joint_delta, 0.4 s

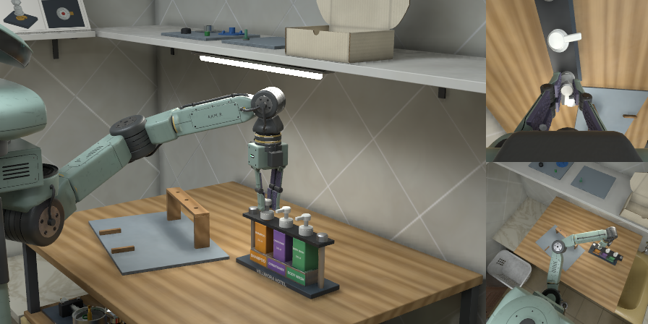R joints -27 107 77 79 -105 -105 43, 766 -141 169, 0 0 -100, -99 16 0, 18. Torso joints 619. Base. Camera -290 -1495 704, 57 79 -24, 81 -59 0

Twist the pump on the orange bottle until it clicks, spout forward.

R494527532502468529042490
